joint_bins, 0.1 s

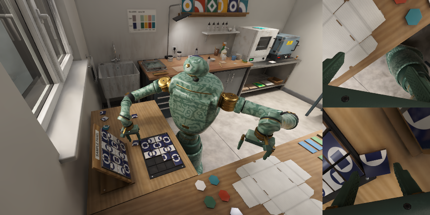R joints 63 51 -54 100 122 -118 55, 474 -261 41, -10 20 -97, 45 -86 -23, 61. L joints 95 89 -62 121 159 -143 91, 346 425 230, 0 0 -100, 0 -100 0, 110. Torso joints 292. Base. Camera 993 248 847, -70 -40 -59, -51 86 2

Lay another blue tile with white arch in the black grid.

124 127 129 128 123 131 126 142 128 128 128 128 128 128 128 255 128 128 128 128
